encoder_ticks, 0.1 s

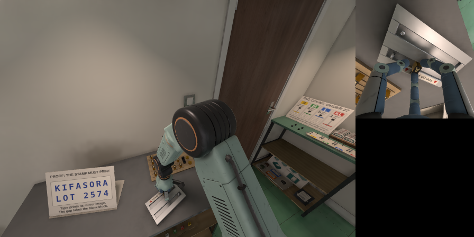R joints -15 30 118 0 28 -97, 400 116 37, -3 2 -100, -36 93 3, 28, tips 0 -22 146, 19 11 146, -19 11 146. Torso joints 301. Base. Camera 54 178 726, 80 -31 -52, -36 -93 0
1881,2387,3390,2053,2362,944,28,0,-22,146,19,11,146,-19,11,146,301,0,0,2048

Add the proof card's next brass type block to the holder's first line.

1882,2380,3389,2053,2370,943,28,0,-21,147,19,11,146,-19,11,146,301,0,0,2048
